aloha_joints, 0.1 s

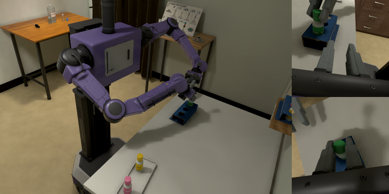R joints 57 0 111 85 41 70 -28, 454 236 96, 10 70 -71, 99 -14 0, 23. L joints 60 98 85 105 149 77 -142, 373 327 85, 17 -95 -28, -98 -17 0, 26. Torso joints 734. Base. Camera 871 -738 792, -49 65 -57, 77 64 7
[1.056, 1.706, 1.489, 1.835, 2.599, 1.352, -2.481, 0.28, 0.993, 0.000, 1.930, 1.477, 0.717, 1.219, -0.492, 0.24, 0.734, 0.000, 0.000, 0.000]

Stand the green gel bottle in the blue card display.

[1.056, 1.706, 1.489, 1.836, 2.599, 1.352, -2.481, 0.28, 0.969, 0.001, 1.917, 1.463, 0.713, 1.189, -0.497, 0.18, 0.734, 0.000, 0.000, 0.000]
